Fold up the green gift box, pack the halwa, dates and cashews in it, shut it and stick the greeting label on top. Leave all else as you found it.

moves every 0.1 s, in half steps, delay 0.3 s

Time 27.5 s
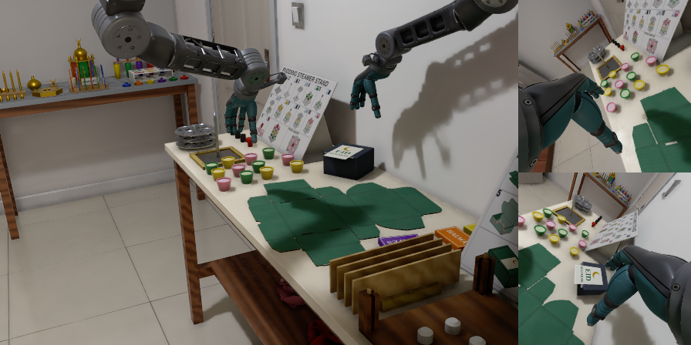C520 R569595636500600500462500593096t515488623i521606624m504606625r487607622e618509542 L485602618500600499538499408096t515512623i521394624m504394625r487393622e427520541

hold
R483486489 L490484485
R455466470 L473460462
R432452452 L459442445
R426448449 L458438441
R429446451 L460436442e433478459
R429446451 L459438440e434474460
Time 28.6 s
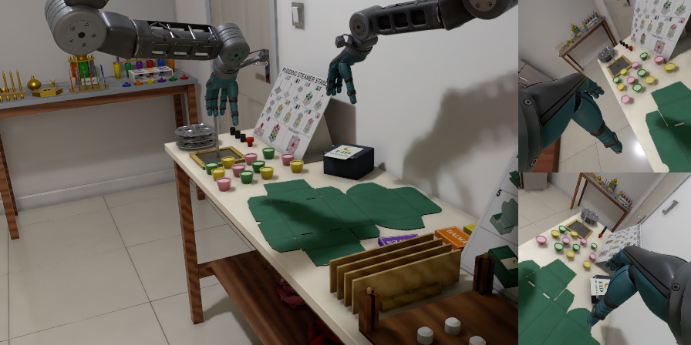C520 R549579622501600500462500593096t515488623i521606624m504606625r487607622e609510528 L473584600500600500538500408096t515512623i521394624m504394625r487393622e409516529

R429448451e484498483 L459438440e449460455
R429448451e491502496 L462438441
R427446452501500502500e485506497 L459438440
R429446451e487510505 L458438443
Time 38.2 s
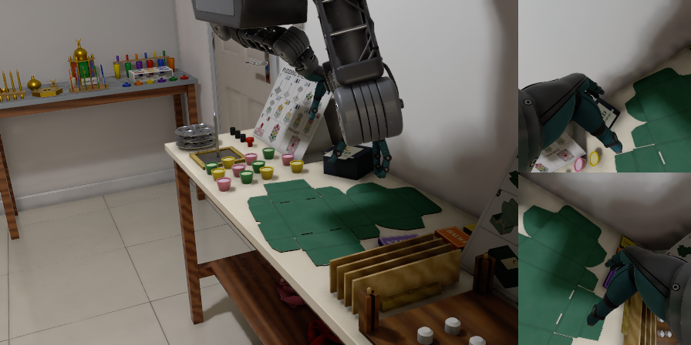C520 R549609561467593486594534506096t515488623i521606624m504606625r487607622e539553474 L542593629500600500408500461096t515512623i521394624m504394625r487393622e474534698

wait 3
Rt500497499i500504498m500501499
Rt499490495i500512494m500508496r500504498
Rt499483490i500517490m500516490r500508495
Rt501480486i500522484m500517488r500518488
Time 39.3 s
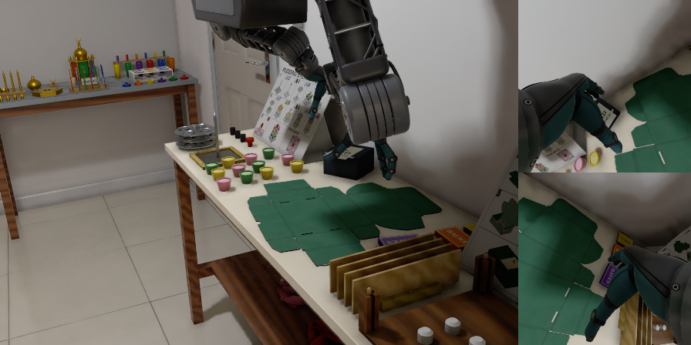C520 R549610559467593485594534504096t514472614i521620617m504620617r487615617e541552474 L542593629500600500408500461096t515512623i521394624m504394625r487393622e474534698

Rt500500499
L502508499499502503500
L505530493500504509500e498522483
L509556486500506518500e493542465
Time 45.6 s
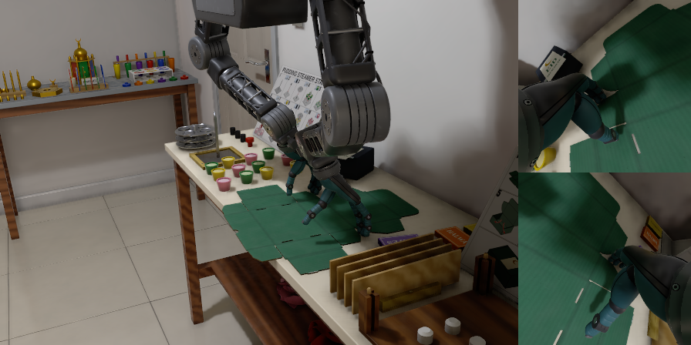C520 R534645553472594479593532518096t515475615i521620616m504620617r487620613e533554474 L520646617480598495413480455070t515496624i521410625m504411625r488410622e458553674

R459504483i501500500 L446506479
R467504486m500496502 L458506484500498504500e491498496
R477504490i500501500 L472506490i499505500
Rm501496501
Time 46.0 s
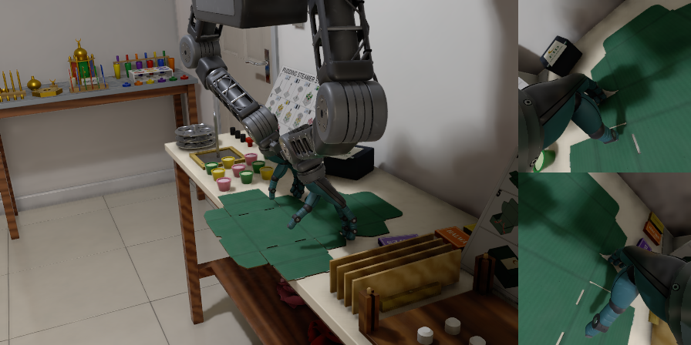C520 R524644548472594479592532521096t515475616i521618616m504620617r487620613e530552472 L507645611481598494415480451070t515496624i521410626m504411625r488410622e451552672

L490506498
Rm501496501
R492502497499498503500t500502502i500495504m500494504r500496503 L493500499498502505500
R482488505504492498500t500505503m500496504 L499480503492504511500
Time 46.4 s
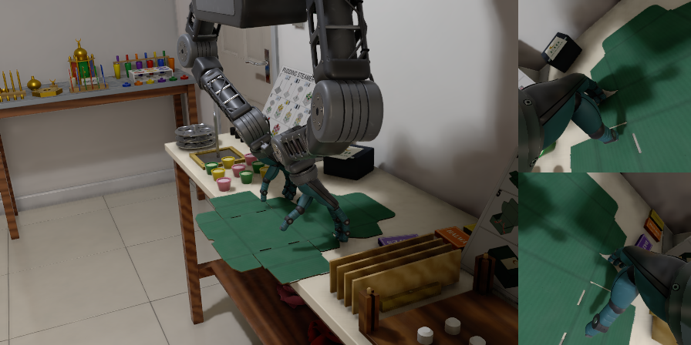C520 R521644547472594479592532521096t515475616i521619616m504620617r487620613e529552471 L502645609481598494416480450070t515496624i521411625m504411625r488410622e450552671

R467474515508488494500i500493504m500496503r500496503 L514458509483506516500
R443478534514484488500i500495502m500497502r500495503 L539452518477510521500i501499500
R423492552515482485500 L560462525475512525500i501497500
R409500559515482485500t500502501i500499501e453526543 L575472531473512526500
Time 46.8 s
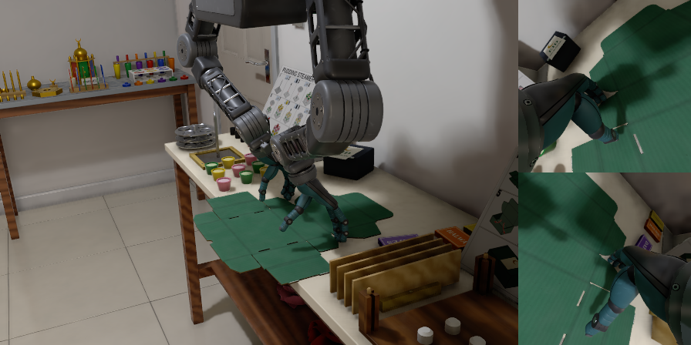C520 R519644547474594479592531523096t515477617i521617618m504615620r487617615e528551470 L501644609478597492416477451068t515496624i520414625m504411625r488410622e450551672

R407502560513484486500i500501500e454526549 L581480534471512527500i500498500
R409502559513486486500t500504501i500497501m500498500e451524553 L587488536471510527500i500499500
R408502557513486486500t500501500i500499500m500499500e448520555 L587494533471510527500
R405502555513484486500e448518555 L587502533477508530500
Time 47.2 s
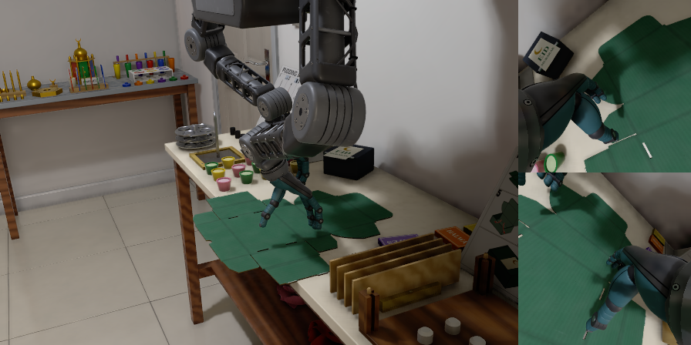C520 R508641555483597484591521535096t515480619i521612620m504613622r488613618e521554475 L509637612464591480417459462069t515496624i521413626m504411625r488410622e457547682

R406506549515484485500m500501500e450514556 L586510534482506534500
R424512536515484485500 L576512528486504533500
R442520519513486486500 L556514520489502526500
R464530505511492490500 L531512511494502514500
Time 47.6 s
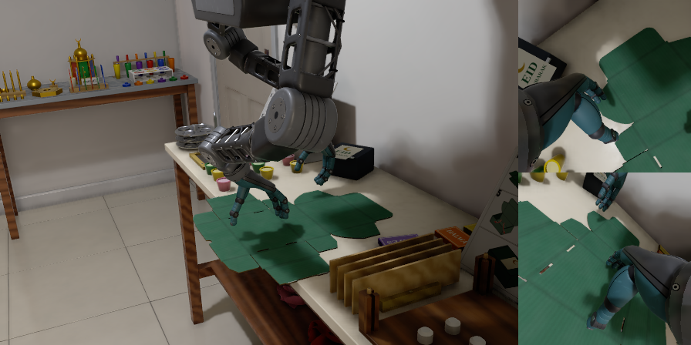C520 R486642568496600494588507548096t515483620i521611621m504611622r488612618e510558486 L528634620443575466426435480070t515496624i521411626m504411625r488410622e473547686

R481534499506496490500 L512508505497502506500
R490530498508500480500 L503504505500500504500
R492520497512500471500 L498504501500500504500
R492510497510500477500 L484502495
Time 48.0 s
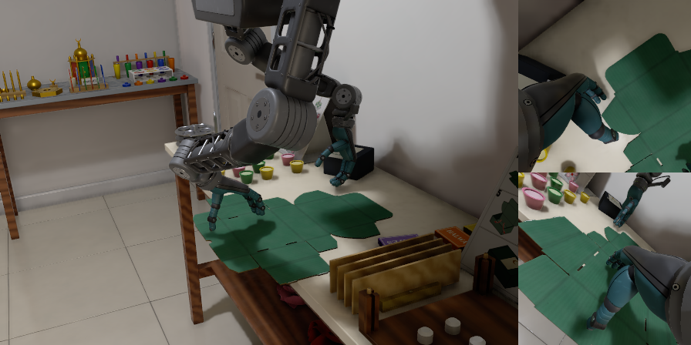C520 R475644574506600502583494555096t515483620i521611621m504612622r488612618e503560494 L539636624430561462439422487070t515496624i521411626m504411625r488410622e487550682

R497504499506500486500t501500501 L469502489
R500502500503500494500 L456500485
R500502500 L455498483
L471496488
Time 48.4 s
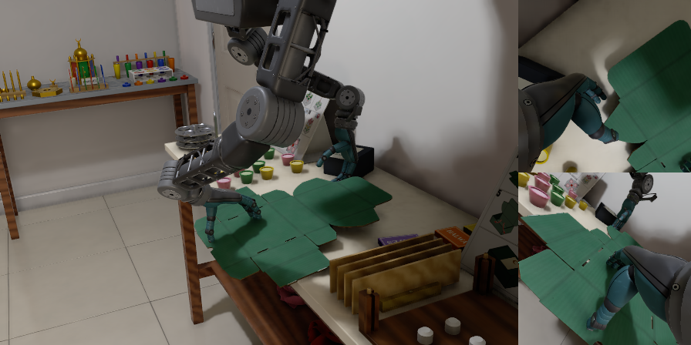C520 R473650573522597510580476555096t515482619i521611621m504612622r488612618e498560501 L539637624428558463441420488070t515496624i521411626m504411625r488410622e488550681

Rt501500500
L500500500
hold
R500500500
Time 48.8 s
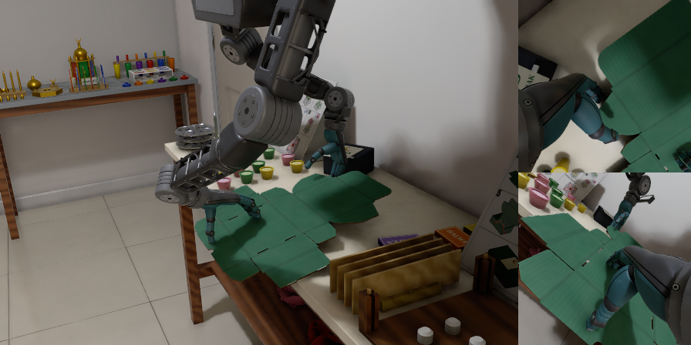C520 R473650573524596511579473555096t515482620i521611621m504612622r488612618e498560503 L531636621428558462441420488070t515496624i521411626m504411625r488410622e482550683

hold
R503500501495500507500 L499494498
R505498502489500522500 L498486496499500498500
R508498503486502533500 L498480496501498497500e496490514
R508498503483500536500 L496478497503498496500
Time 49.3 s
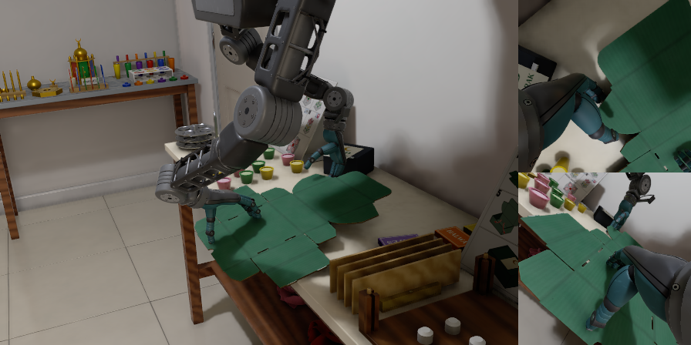C520 R473650573524596511579474555096t515482620i521611621m504612622r488612618e498560503 L531637621428558462441420488070t515496624i521411626m504411625r488410622e482550683

R506502503486500530500 L489466497500498491500
R505506502490500519500 L477450494496498480500
R503510501494500510500m501499502 L462438493494496472500i500501500
Rm501498503 L451436489491494466500
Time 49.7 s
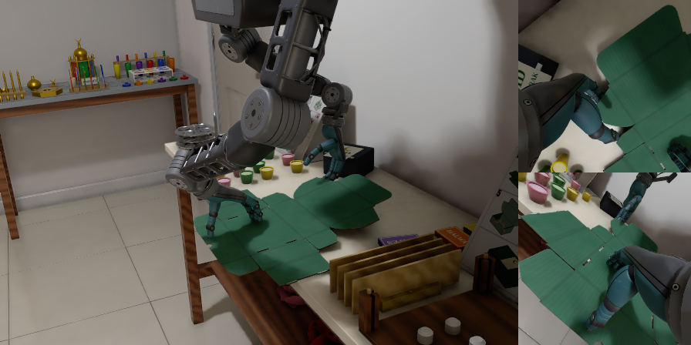C520 R473649574509600503583491556096t515482620i521611621m504613621r488612618e502560496 L531634621429559462440421487070t515496624i521411625m504411625r488410622e481548685

L445440486490492464500
Rt499500500 L437446483489492463500i500503500
Rm502498503 L430456478492490463500i500504500
L425464474495488464500
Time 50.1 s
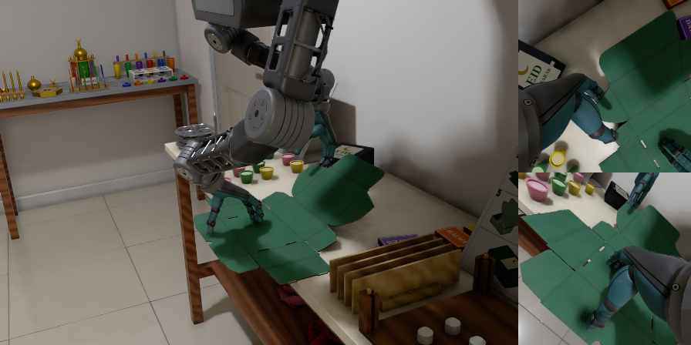C520 R473648574499600499583502556096t516482620i521611621m503613621r488612618e503560494 L525622619443570458427433488071t515496624i521409625m504411625r488410622e468540692

L423472470497486465500i500505501
L422482469498488467500
L422490469500488470500
L422498469503488471500i500504500
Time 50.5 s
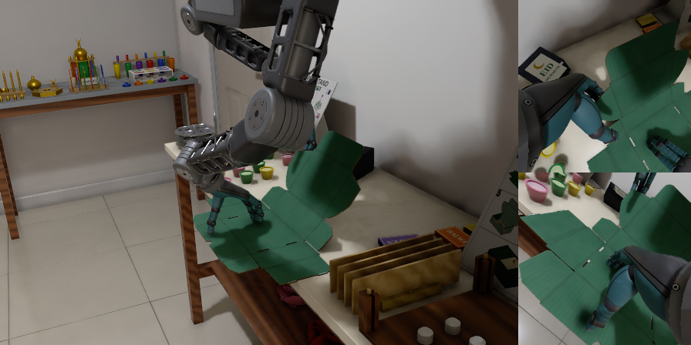C520 R473648574499600499583501556096t515482620i521611621m503612622r488612618e503560494 L514614615463579452414451485071t515496624i521409625m504411625r488410622e451527698

L421502467504486473500e439486466
Rm502499503 L415510463507486474500e439494457
L410520462511486474500e438506442
Rm503499503 L405530457516486475500e436516430
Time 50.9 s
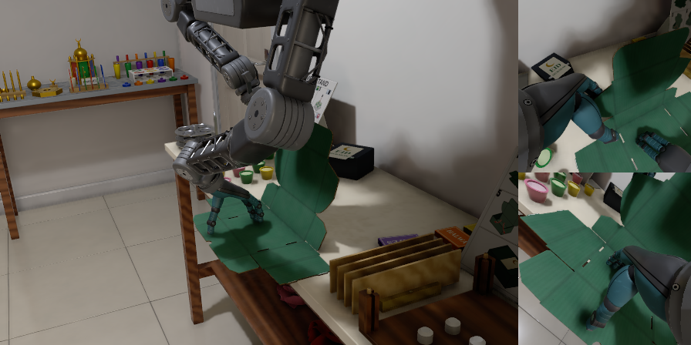C520 R473648574499600499583501556096t515482620i521611621m503612622r488612618e503560494 L498610608490586450406475476070t515496624i521411626m504411625r488410622e437519694

L412534458518486479500e446524427
Rm503498502 L422536464518488483500
L432538470516492487500
Rm503498501 L444536475513494491500i500501500
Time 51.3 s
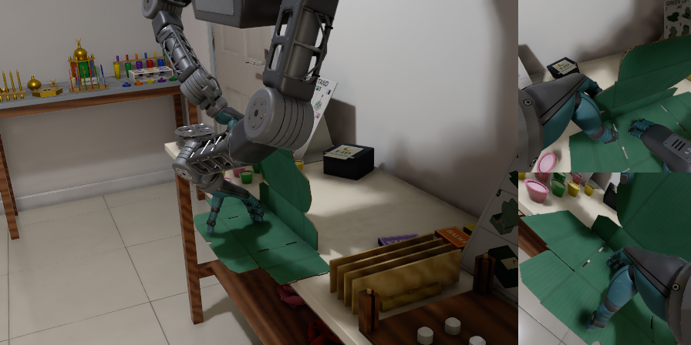C520 R473648574500600499583501556096t515482620i521611621m503612623r488612618e503560494 L484612601508589454406492467070t515496624i521412625m504411625r488410622e425520684

L467522486509496495500m500501500
Li500499500
Rm502497501
hold
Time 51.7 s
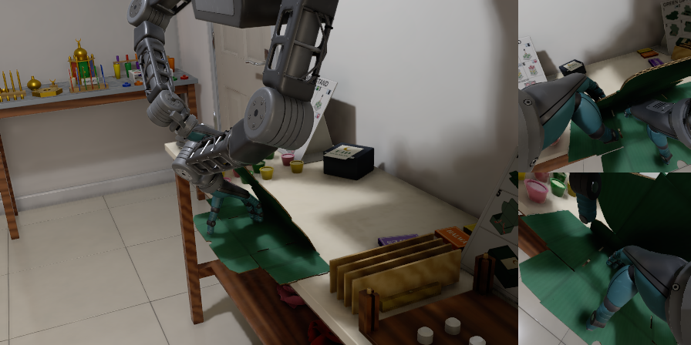C520 R473648574500600499583501555096t515482620i521611621m504613623r488612618e503560495 L468620594523592468409508459069t515496624i521413625m504410625r488410622e418525671

Li500499500
Lm500502500
Li500499500r500501500
Rm502498503 L500502504i500499500
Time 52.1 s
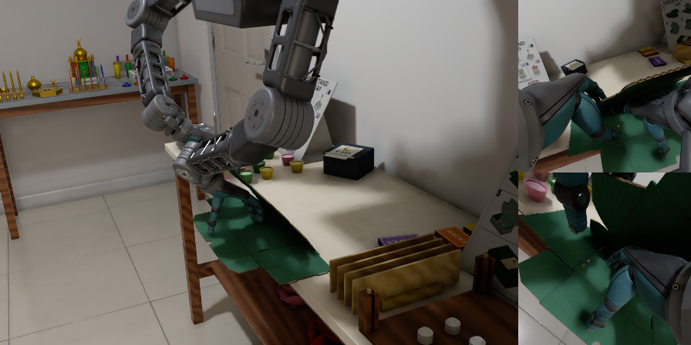C520 R473648574500600499583501555096t515482620i521611621m504612621r488612618e503560495 L467621593524592469409509459070t515496624i521412625m504410625r488410622e417525669

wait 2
Lm500501499
hold
L523486513496502505500
L557464531487506509500
L588458546481510515500
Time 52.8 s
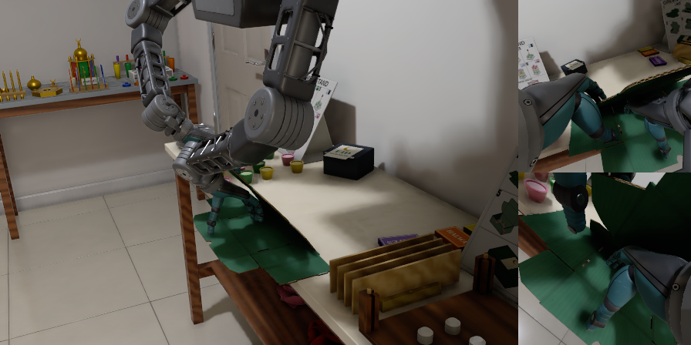C520 R473648574500600499583501555096t515482620i521611621m504612622r488612618e503560495 L467621593524592469409509459070t515496624i521411625m504411625r488410621e417525669

Rm501496502 L600470549478512518500m500501501
Rm502497502 L600488552483514520500
L595502561490516519500m499500501
L573516574495518521500m500499500
